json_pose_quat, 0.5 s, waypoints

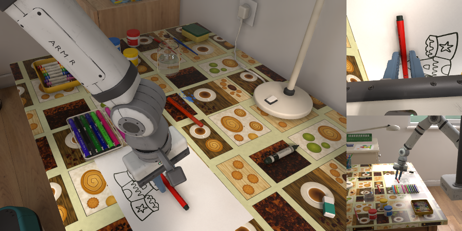R 314 526 768, -1 24 -97, 6 -97 -24, 18. Camera 636 333 1263, -65 41 -64, 51 86 3
{"arm": {"position": [0.314, 0.526, 0.768], "rotation": [0.119, -0.992, -0.028, 0.004], "gripper": 0.018}}

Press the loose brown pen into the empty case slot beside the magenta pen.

{"arm": {"position": [0.278, 0.551, 0.808], "rotation": [0.132, -0.991, -0.037, 0.004]}}
